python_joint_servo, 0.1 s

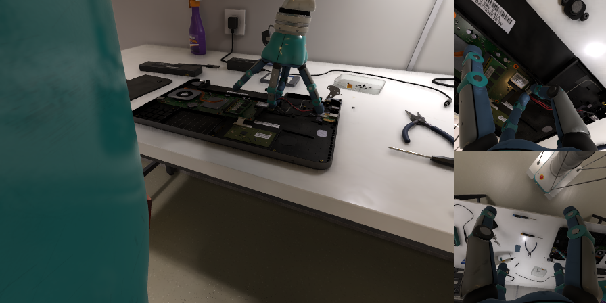R joints 118 27 -74 77 115 -97 -12, 418 22 316, 0 0 -100, 0 100 0, 126, tips 0 -73 123, 72 0 123, 0 72 123, -72 0 123. L joints 42 69 -41 98 -101 94 64, 431 419 23, -11 2 -99, 85 53 -8, 6, tips 0 10 123, 90 0 114, 0 -10 123, -90 0 114. Torso joints 363. Camera 122 76 210, 41 71 -57, 87 -50 0
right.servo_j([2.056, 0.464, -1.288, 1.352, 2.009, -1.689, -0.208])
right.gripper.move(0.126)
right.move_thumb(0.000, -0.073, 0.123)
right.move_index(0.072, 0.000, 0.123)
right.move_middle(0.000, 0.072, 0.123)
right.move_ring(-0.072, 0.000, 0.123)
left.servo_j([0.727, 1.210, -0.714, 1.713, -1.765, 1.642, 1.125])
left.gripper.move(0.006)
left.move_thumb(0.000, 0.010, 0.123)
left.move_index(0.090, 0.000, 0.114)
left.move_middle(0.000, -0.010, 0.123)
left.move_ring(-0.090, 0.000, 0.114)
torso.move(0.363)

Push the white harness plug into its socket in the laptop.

left.servo_j([0.664, 1.252, -0.658, 1.738, -1.722, 1.560, 1.123])
left.gripper.move(0.000)
left.move_thumb(0.000, 0.004, 0.120)
left.move_index(0.087, 0.000, 0.116)
left.move_middle(0.000, -0.004, 0.120)
left.move_ring(-0.086, 0.000, 0.117)
